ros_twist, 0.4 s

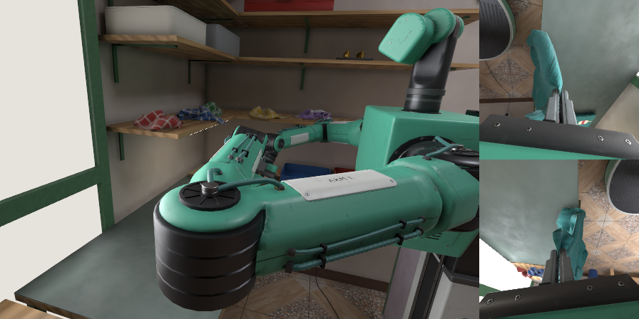R 486 -200 990, 23 50 -84, -96 0 -26, 3. L 483 88 1058, 25 -27 -93, 97 1 25, 3. Base. Camera 294 725 1387, 25 -93 -28, -96 -27 5

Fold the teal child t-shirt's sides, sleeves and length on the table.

right_twist: {linear: {x: -0.108, y: -0.006, z: -0.122}, angular: {x: -0.11, y: -0.10, z: -0.04}}
right_gripper: {position: 0.005}
left_twist: {linear: {x: -0.092, y: 0.002, z: -0.124}, angular: {x: 0.01, y: -0.11, z: -0.02}}
left_gripper: {position: 0.006}
cmd_vel: {linear: {x: 0.000, y: 0.000}, angular: {z: 0.000}}
